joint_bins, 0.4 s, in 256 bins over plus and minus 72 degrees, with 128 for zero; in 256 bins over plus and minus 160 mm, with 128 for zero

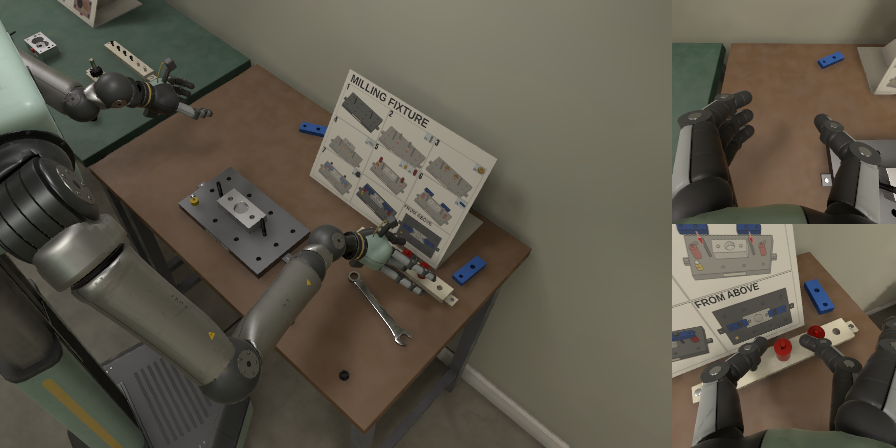R joints 21 41 -52 88 14 -45 146, 668 -302 71, 80 -15 -58, -15 -99 5, 36, tips 0 -28 145, 23 103 129, 0 26 147, -23 103 129. L joints -6 58 -51 135 54 -61 117, 451 292 171, 75 15 -64, 15 -99 -4, 72, tips 0 45 145, 23 -44 147, 0 -44 147, -23 -44 147. Torso joints 935. Base. Camera 138 -819 1158, 33 49 -81, 83 -55 0

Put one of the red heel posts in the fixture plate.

129 126 124 121 131 132 129 72 128 128 128 128 128 128 128 128 128 128 128 128 128 128 128 128 128 128 128 146 128 128 128 128 128 128 128 128 128 128 128 128 128 128 128 128
